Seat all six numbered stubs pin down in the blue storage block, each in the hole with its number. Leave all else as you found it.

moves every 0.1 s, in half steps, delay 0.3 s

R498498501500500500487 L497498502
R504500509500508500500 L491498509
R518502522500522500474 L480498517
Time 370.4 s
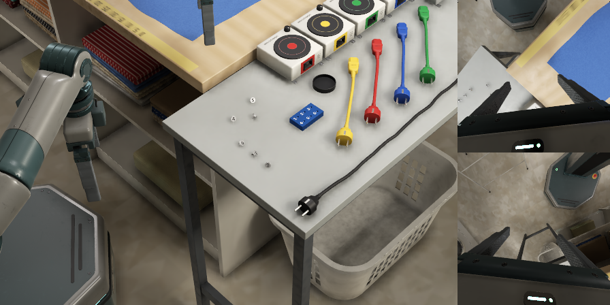C547 R419771493500600500488500599128e384725419 L472776609500600500488500599128e423720678

R535504539500540500500 L464498533
R554506555500556500487 L449500546
R569510569499570498500 L437500557
R581512580499584498487e591464565 L426498565
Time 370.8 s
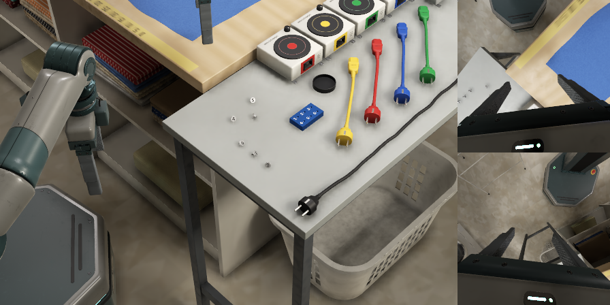C547 R423772496500600500500500600102e388723421 L469776611500600500487500599128e422720681

R590516585499592498500 L424498566
R594516587502596499487 L428498564
R596518586500596497500 L438498554
R596518586500596497487e583476588 L451498542
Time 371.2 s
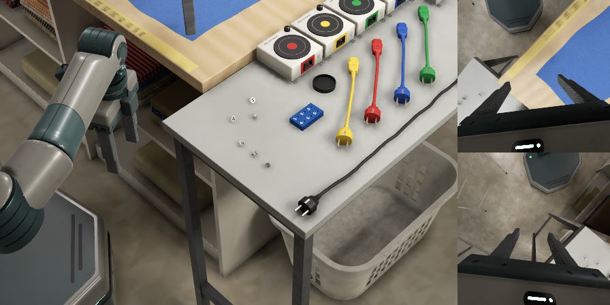C547 R437774509499600499547501588076e404717432 L458776622501600500487500599128e414721695

R598518585500596497500 L468498528
R599518584500596497487 L483498514
R598520582500596497500
R600522581500594497487
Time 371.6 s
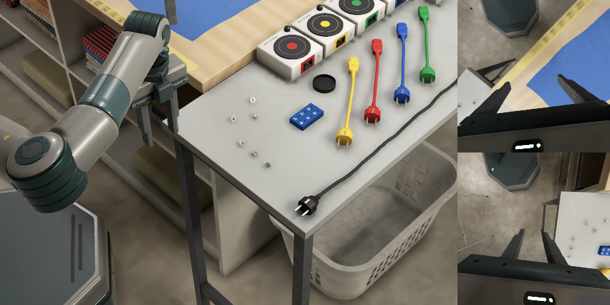C547 R454778525499600499589501546050e419713448 L449776630500600500487500599128e408722704

R599524580500594497500e559496600
R599524580500596497500
R597526578499596496500
R597528578499594496500
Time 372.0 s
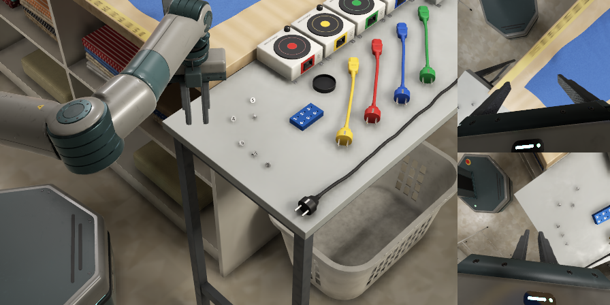C547 R473782539498600500599502489024e432712465 L448776631500600500487500599128e407722704

R592532570499588496500
R581534562500580497500
R565536550502564496500
R544536535502546496500
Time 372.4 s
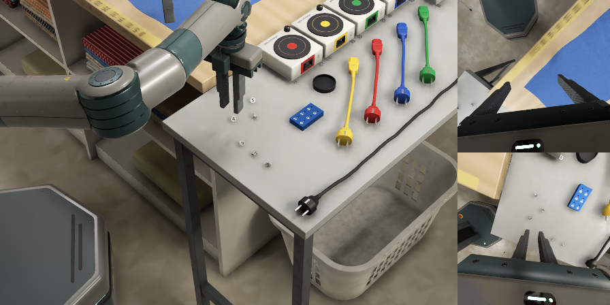C547 R490788553498600499577501436024e440714485 L448776631500600500487500599128e407721704

R526528519500528497500
R512514506500514497500
hold
hold
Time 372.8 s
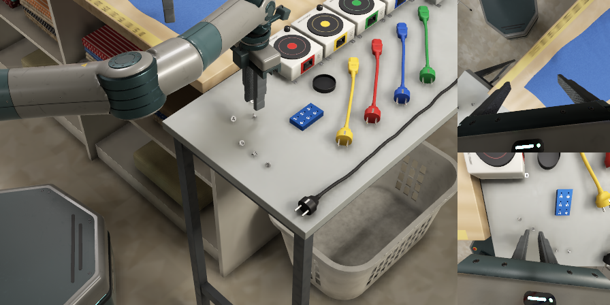C547 R500794560499600500552500415024e444718496 L448776631500600500487500599128e407721704

hold
hold
hold
R497496500 L496498498
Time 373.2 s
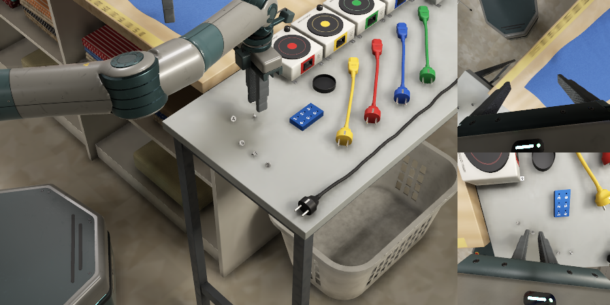C547 R501795560500600500550500413024e445718496 L448776631500600500487500599128e407721704

hold
hold
L497498500
hold
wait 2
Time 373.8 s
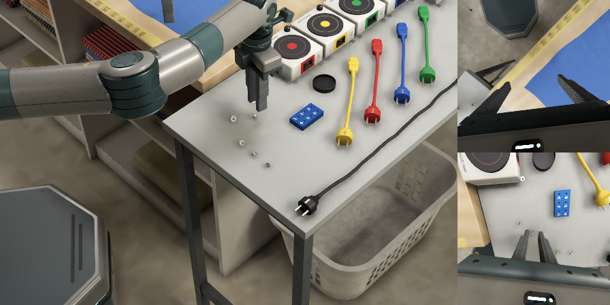C547 R500795560500600500550500414024e445718496 L448776631500600500487500599128e407721704

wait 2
R497502500
R498508501
R498516501500498500500
R500522503
R498524504
R498526504500498500500
R498524501
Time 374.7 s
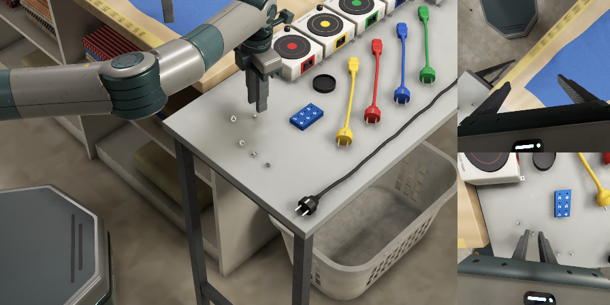C547 R500797561500600500551500414024e445719496 L448776631500600500487500599128e407721704

R498522501
R497516500
R497510500
hold
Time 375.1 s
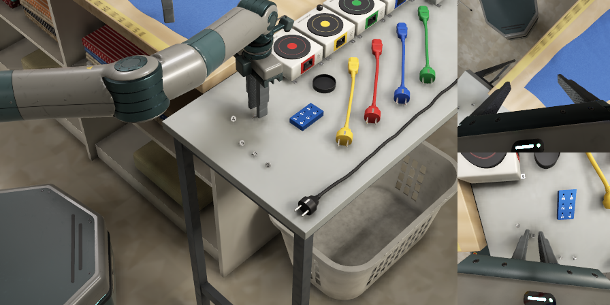C547 R501802561500600500551500414024e445722497 L448776631500600500487500599128e407721704

hold
R497500500499500498476
hold
hold
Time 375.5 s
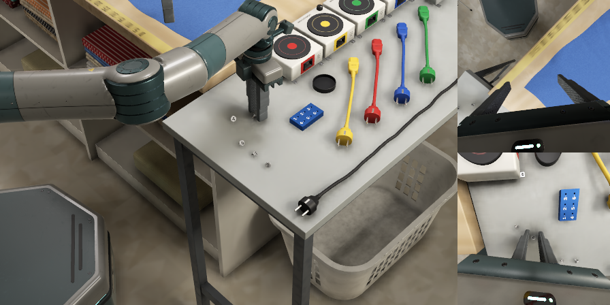C547 R501804561500600500552500414024e446723497 L448776631500600500487500599128e407721704

hold
hold
hold
R504478499504502495500e498488497
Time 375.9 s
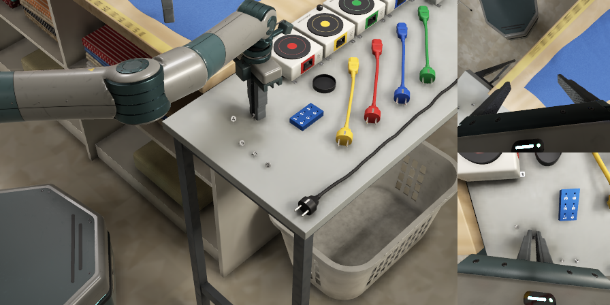C547 R501804561500600499552499414012e446723497 L448776631500600500487500599128e407721704

R513460498508504487500e492474481
R530450498516510474500
R544452496523514459500
R561460496529518445500
R571466496534520434500
R569476497533520432500e477504430
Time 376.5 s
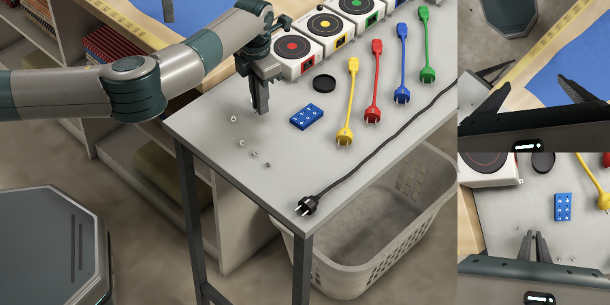C547 R504798561511599505548499412012e443718490 L448776631500600500487500599128e407721704

R563482499530518435500e483516446
R557492501525516438500e493538463
R554500500521516440500e503566476 L498498501
R547506501518514446500e507580485
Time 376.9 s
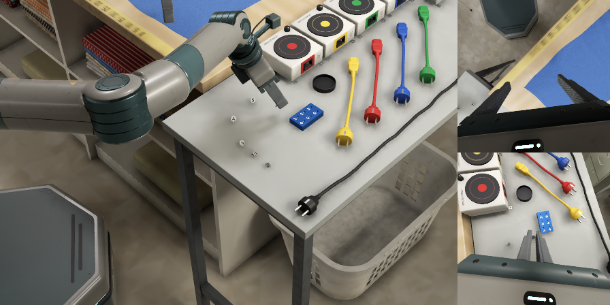C547 R517793560549585518536499407012e438717477 L448776631500600500487500599128e407721704

R537512500514510458500
R522510499509508471500
R509506499504504485500
hold
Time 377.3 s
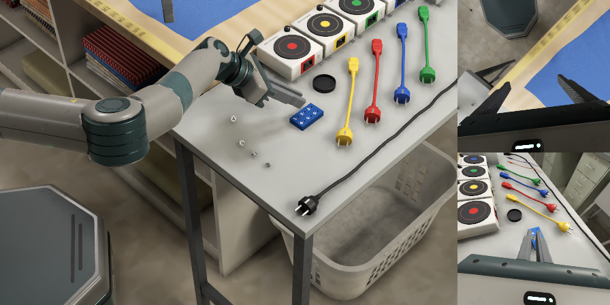C547 R526793560576561521527500404012e439729473 L448776631500600500487500599128e407721704

hold
hold
hold
hold
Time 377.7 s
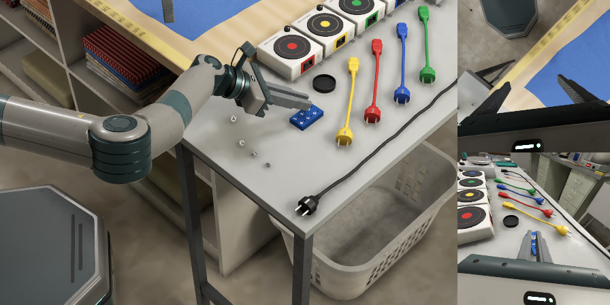C547 R529795560582553521525500403012e439733472 L448776631500600500487500599128e407721704

R500500500
hold
hold
hold
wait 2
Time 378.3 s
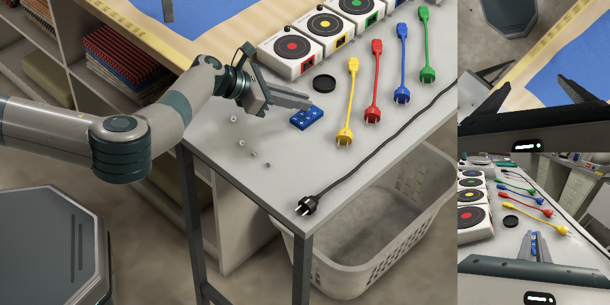C547 R529795560582553521525500403012e439733472 L448776631500600500487500599128e407721704

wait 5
R496502501
R496506501
R496510501
R498510501
R500508500
R500506500
R497506500
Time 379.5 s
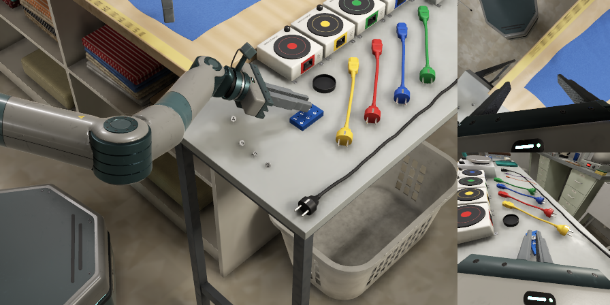C547 R529796560582553521525500403012e439734472 L448776631500600500487500599128e407721704

R497504500
R497504500
hold
hold
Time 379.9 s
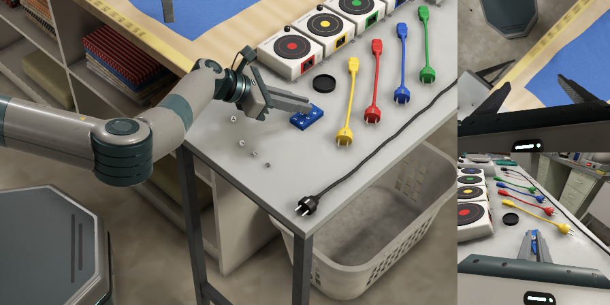C547 R529798560582553521525500403012e439736472 L448776631500600500487500599128e407721704

hold
R497498500500500500510
R497498500500500500507
hold
hold
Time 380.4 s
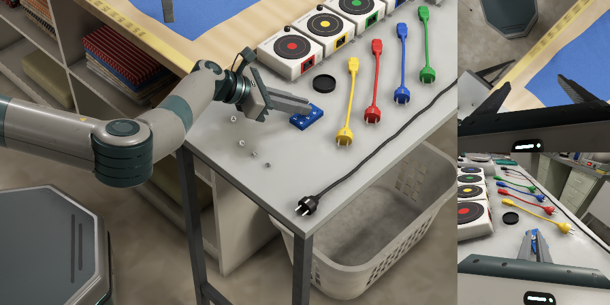C547 R529798560582553521525500403012e439736472 L448776631500600500487500599128e407721704

hold
hold
R493482493499504506500
R484470484498508514500
R471462469494514529500e497426510
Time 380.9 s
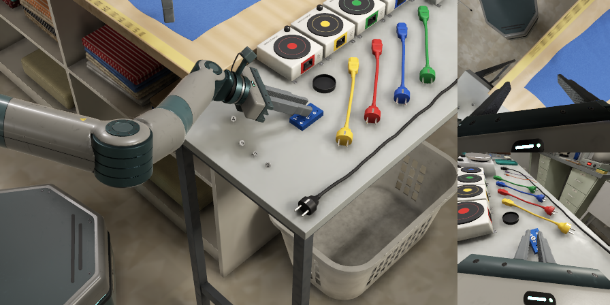C547 R529798560582553521525500403019e439736472 L448776631500600500487500599128e407721704

R456470453490520544506e494420509
R442478436490528561500e495436511
R428490426491532573500e496458508
R420502419496534581500e499472508
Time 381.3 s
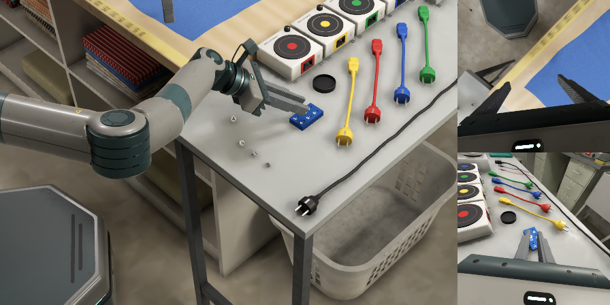C547 R525793555575565513517500402024e438726473 L448776631500600500487500599128e407721704

R416510420499534582500
R422514425503534576500
R429518435504530568500
R444524449506522553500
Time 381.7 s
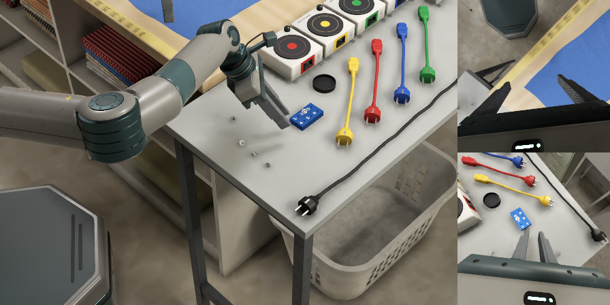C547 R512793541539592499497500400025e437719473 L448776631500600500487500599128e407721704

R459526463505516538500
R475518479503510522500
hold
hold
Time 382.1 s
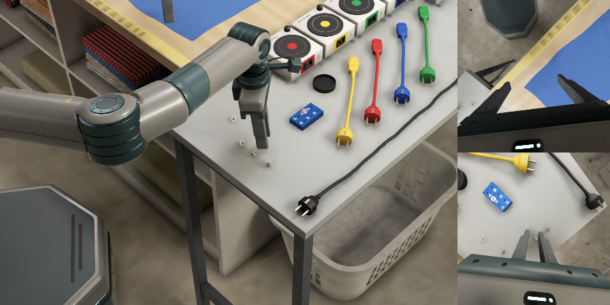C547 R501798532505600499482500402025e437722472 L448776631500600500487500599128e407721704

hold
hold
hold
hold
R499506498
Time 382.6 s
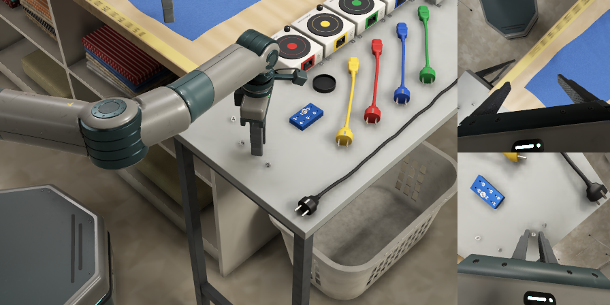C547 R500799531500600500479500402025e438723472 L448776631500600500487500599128e407721704

R500514497500502500500
R500522497
R500522500
R498516501
R497510500
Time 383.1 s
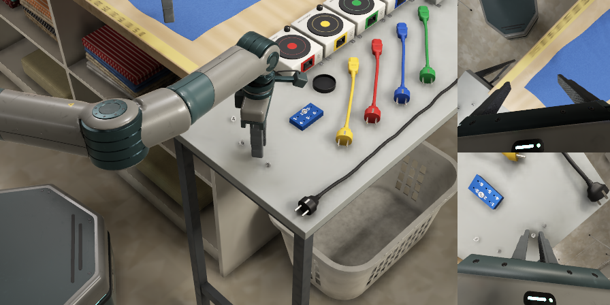C547 R500801530500600500479500402025e438724472 L448776631500600500487500599128e407721704

hold
hold
hold
R498498501500500500476
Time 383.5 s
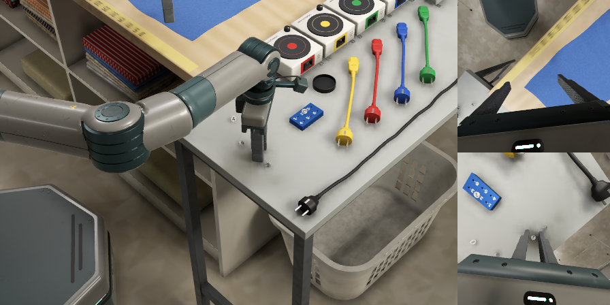C547 R500804530500600500478500402025e438726472 L448776631500600500487500599128e407721704

hold
hold
hold
hold
hold
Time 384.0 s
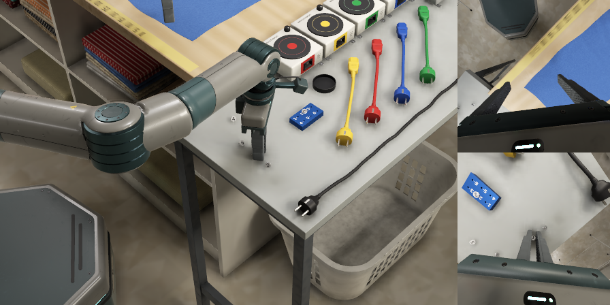C547 R500804530500600500478500402012e438726472 L448776631500600500487500599128e407721704

R503480505498498494500
R511462512497494485500
R524448527495488469500
R537450542494482453500
R551458557492476437500
R560468567494470426500
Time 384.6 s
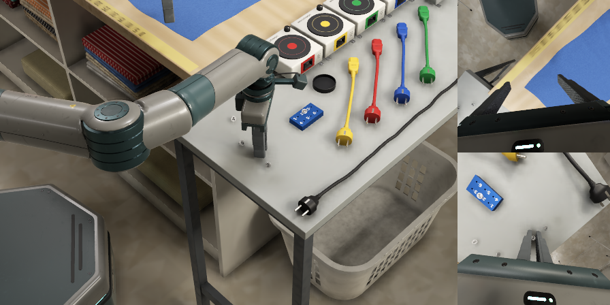C547 R502800531505600499481500402012e438723472 L448776631500600500487500599128e407721704

R564476572497468421500
R562484573502466420500e501526492
R556494568507468427500e505546494
R549502561508472435500e506562491
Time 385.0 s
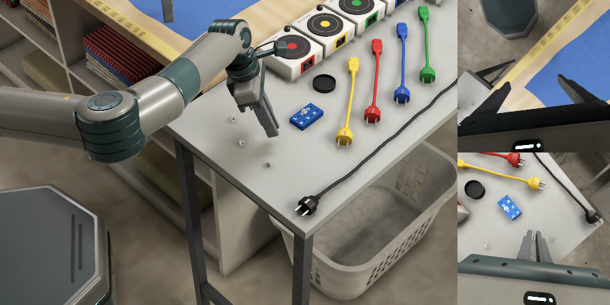C547 R512793541543590497496499400012e437719472 L448776631500600500487500599128e407721704

R535510546508478450500e506572491
R526516533508484463500e504566492
R514512517507490478500e502544496
hold
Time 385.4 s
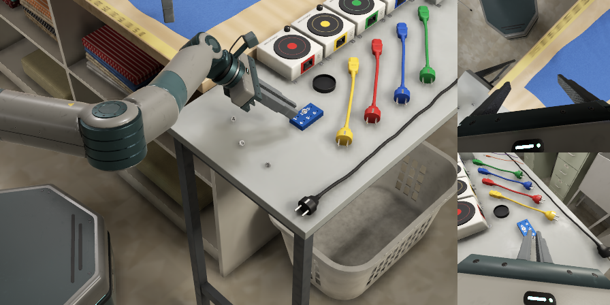C547 R522792553576564510514499401012e438728471 L448776631500600500487500599128e407721704

R500500500
R497498500499500498500
hold
hold
